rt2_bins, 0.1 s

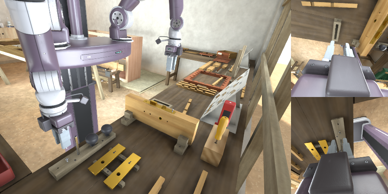R 245 -298 122, 0 2 -100, -100 0 0, 24. L 333 286 278, 1 0 -100, 0 -100 0, 34. Base. Camera 668 -473 504, -48 75 -45, 82 57 7

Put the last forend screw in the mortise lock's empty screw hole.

0 128 128 118 128 128 128 190 128 128 128 128 128 128 164 128 128 128
